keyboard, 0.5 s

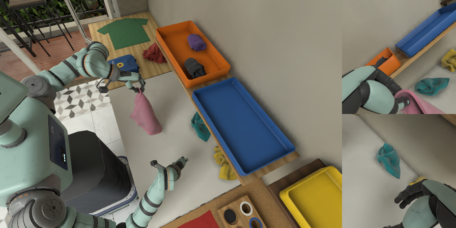R 38 793 181, -10 99 14, 80 0 60, 44, tips 12 11 105, 18 68 106, 3 68 106. L -125 530 423, 26 96 -8, -90 21 -38, 0, tips 15 -36 103, 15 -49 106, 4 -42 103. Base. Camera 1696, 1 86 51, 100 -1 0

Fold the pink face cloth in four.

-
